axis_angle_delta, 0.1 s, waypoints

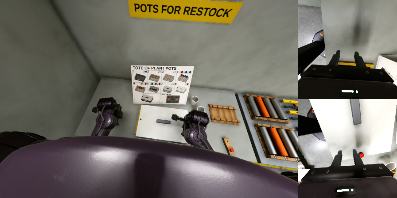R 298 -175 116, 0 0 -100, 99 -13 0, 34. L 313 232 111, 0 0 -100, 100 0 0, 45. Base. Camera 118 13 753, 50 6 -86, 13 -99 0

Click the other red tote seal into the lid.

right position: 0.0 -0.1 0.0; rotation: 0.23 -0.08 0.97 0.9
left position: 0.0 -0.1 -0.1; rotation: 0.37 0.34 0.86 0.5
base: -0.7 3.2 0.0
